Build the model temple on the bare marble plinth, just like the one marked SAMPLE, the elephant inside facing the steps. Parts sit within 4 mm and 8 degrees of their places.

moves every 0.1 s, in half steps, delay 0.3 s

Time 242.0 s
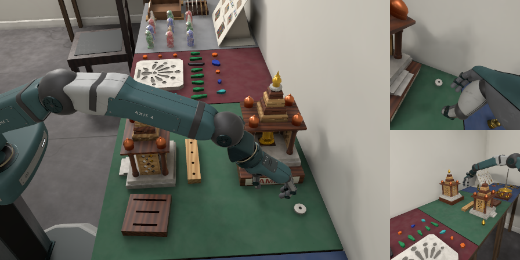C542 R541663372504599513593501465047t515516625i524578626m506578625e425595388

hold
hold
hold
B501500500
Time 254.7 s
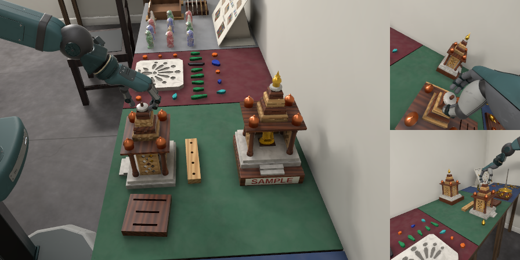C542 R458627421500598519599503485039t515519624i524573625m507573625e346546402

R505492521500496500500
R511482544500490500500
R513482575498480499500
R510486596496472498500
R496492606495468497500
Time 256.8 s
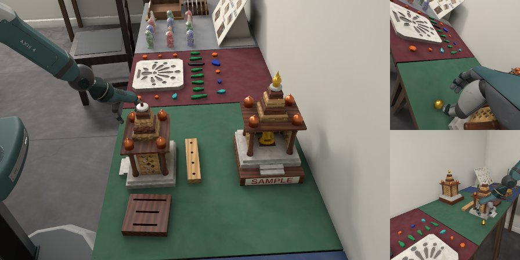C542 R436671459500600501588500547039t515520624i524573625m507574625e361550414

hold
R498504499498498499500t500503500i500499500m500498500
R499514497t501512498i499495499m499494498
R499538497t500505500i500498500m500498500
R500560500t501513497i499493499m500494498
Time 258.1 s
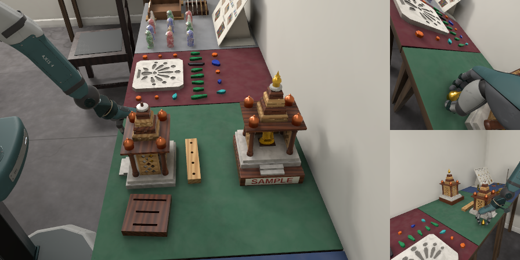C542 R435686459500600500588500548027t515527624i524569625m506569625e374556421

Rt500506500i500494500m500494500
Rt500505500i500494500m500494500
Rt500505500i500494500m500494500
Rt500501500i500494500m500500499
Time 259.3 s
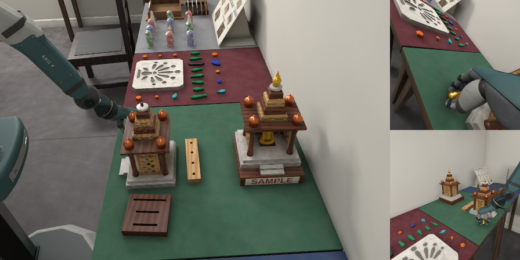C542 R435686459500600500588500548015t515532624i524562626m507562625e374556421

R500456500
R498430499
R498414499
R500400500t500506499m500496499
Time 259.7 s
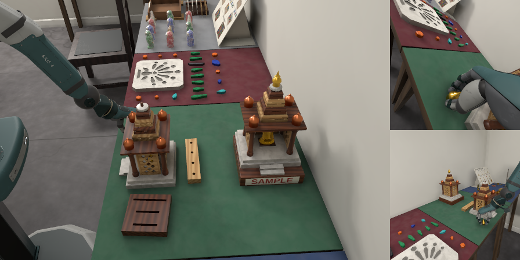C542 R435685459500600500588500548015t515532624i524561625m507562625e373556421

R500394500
R500394500t500507498
R500394500
R500394500
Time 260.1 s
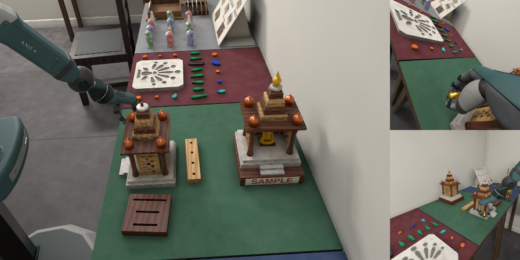C542 R435668459500600500588500548015t515532624i524561625m507562625e360550413

R503392499
R506394494500502500500
R511398488500504500500
R523408474500508500500
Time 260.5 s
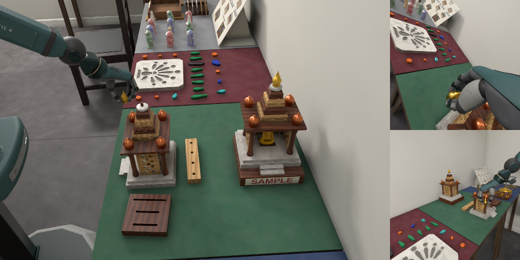C542 R435646459500600500588500548014t515532624i524561625m507562626e346546406

R533422459500512500500
R545444440499518502500
R552462423500522500500
R556480412500524500500
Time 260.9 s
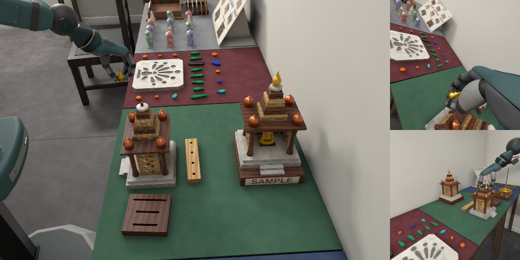C542 R438624456500600500589500545014t515532624i524561625m507562626e338546401

R555494405500524500500
R550506402500524500500
R542512407500524500500
R529518425500518500500
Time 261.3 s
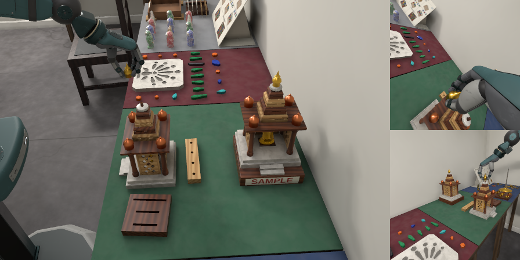C542 R447615442500600500595500531014t515532624i524561625m507562626e339546402

R519520447498510499500
R510516469498504499500
hold
hold
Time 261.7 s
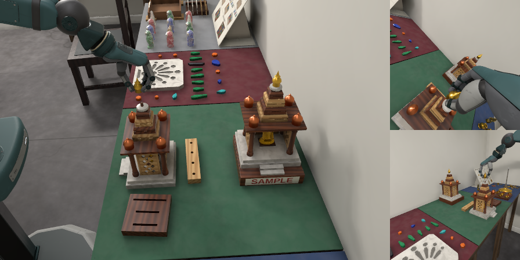C542 R456617425499600501599501516014t515532624i524561625m507562626e343546402

hold
hold
hold
hold
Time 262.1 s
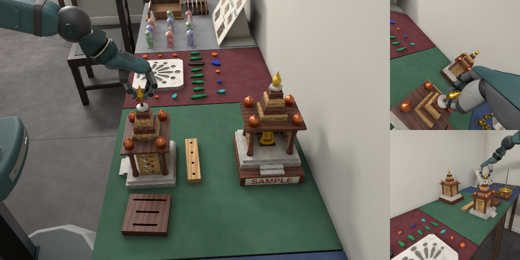C542 R457619422500600500599500514014t515532624i524561625m507562626e344546402

R501500498
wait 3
R497506501498496495500
R496512503496492491500t499506498m499496498
R496514503
R499518502499498497500
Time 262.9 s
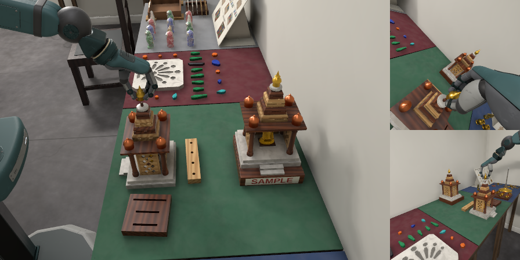C542 R457619421500600500599500514014t515532624i524561625m507562626e344546402

R500520500
R500520500
R500512500
hold
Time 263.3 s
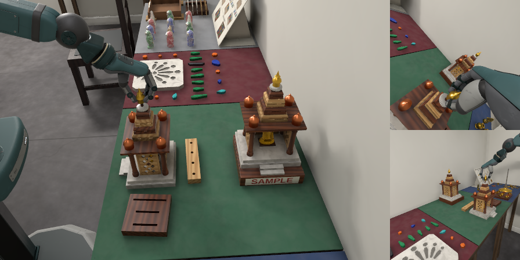C542 R457622422504600498598496517014t515532624i524561625m506562625e343546402

hold
hold
Rt500503500i500498500m500498500
Rt500501500i500499500m500499500
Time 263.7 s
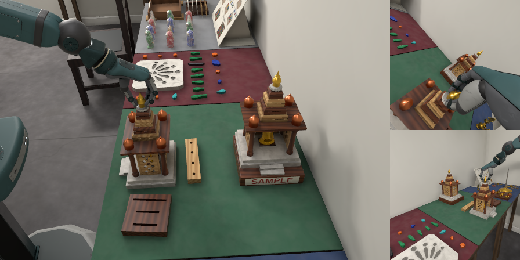C542 R457625422504600498598496517014t515532624i524561625m506562625e344546402

Rt500498500i500502500m500502500
Rt500496500i500505500m500504500
Rt500494500i500507500m500506500
hold
hold
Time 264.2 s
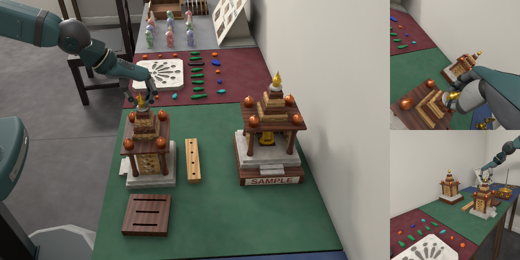C542 R457625422504600498598496517016t514531624i524562625m506562626e344546402

Rt501499500
hold
hold
R500484500t500495500i500505500m501505499
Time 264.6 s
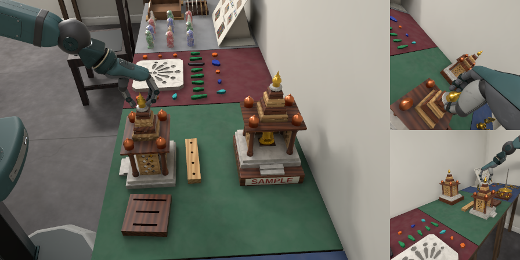C542 R457625422504600498598496517028t515525624i524568625m506568626e344546402

R500466500t500483500i500517500m501517499
R495452497t500477500i500522500m500523500
R488448498t500482500
R473454495
R461464493
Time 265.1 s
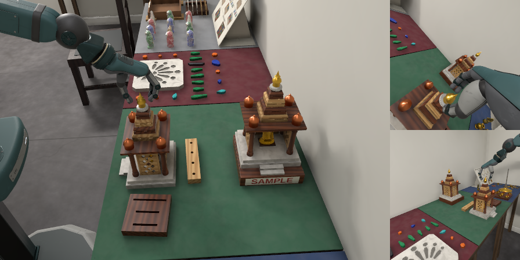C542 R457621422504600498598496517048t515515625i524579626m507579625e343546402

R458476494
R464486495
R481494497
hold
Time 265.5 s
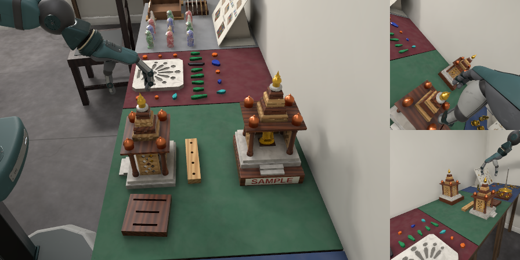C542 R451612420505600498598496517075t515502625i524591626m506592626e335546401

hold
hold
R500484500
R500464500
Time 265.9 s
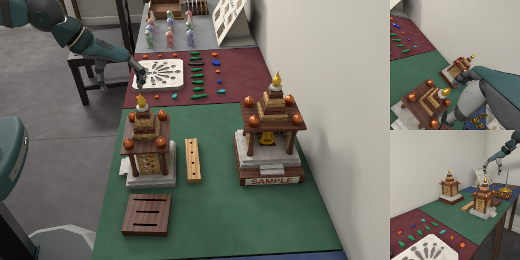C542 R447610420504600498598496517075t515502625i524591626m506592626e330546400

R500448500
R500440500
R500448500
R501460498
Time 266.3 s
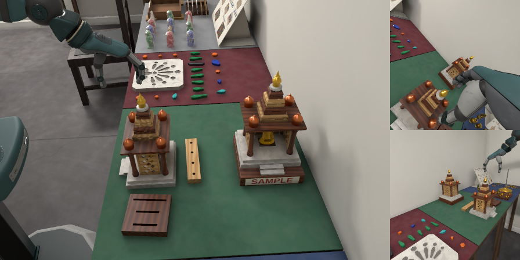C542 R447606420504600498598496517075t515502625i524591626m506592626e330546400

R501478498
hold
R500500500
hold
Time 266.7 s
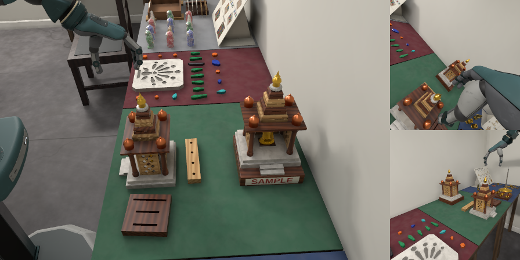C542 R447596420504600498598496517075t515502625i524591626m506592626e329546400

hold
hold
hold
hold
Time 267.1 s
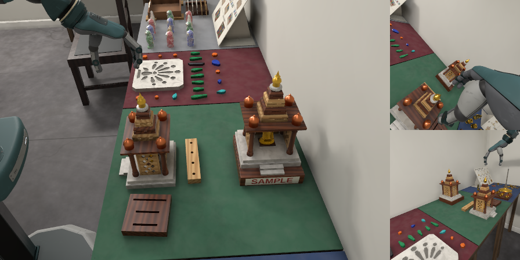C542 R447596420504600498598496517075t515502625i524591626m506592626e329546400

hold
hold
hold
hold
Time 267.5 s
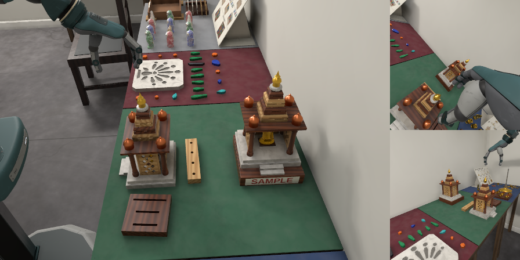C542 R447596420504600498598496517075t515502625i524591626m506592626e329546400

done
